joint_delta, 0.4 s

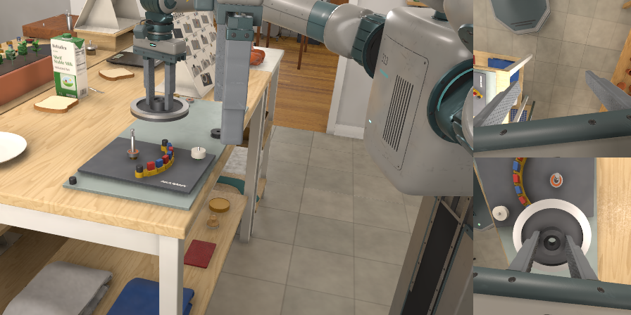R joints 98 58 -92 106 -85 93 -7, 576 -360 136, 0 0 -100, 82 -58 0, 49. L joints 132 48 -100 116 125 -98 68, 460 241 353, 0 0 -100, 0 100 0, 128. Torso joints 711. Base. Camera 514 784 565, -12 -88 -45, -99 9 7

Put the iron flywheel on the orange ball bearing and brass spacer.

R508388507428511506540490 L500502500503500501501500 B500500500
